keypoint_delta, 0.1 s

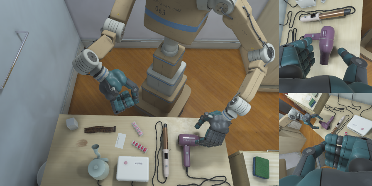R -45 734 377, 63 75 -20, -72 46 -52, 0, tips 0 0 181, 43 9 145, 14 9 145, -14 9 145, -43 9 145. L 322 1046 311, -51 82 -27, -8 27 96, 86, tips 0 58 181, 43 -54 184, 14 -54 184, -14 -54 184, -43 -54 184. Camera 1949, -3 87 49, 100 3 0

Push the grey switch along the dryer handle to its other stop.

R500500500499500500499500500t500499500i500500500m500500500r500500500l500500500 L510459504499501506499499497t500500500i500500500m500500500r500500500l500500500
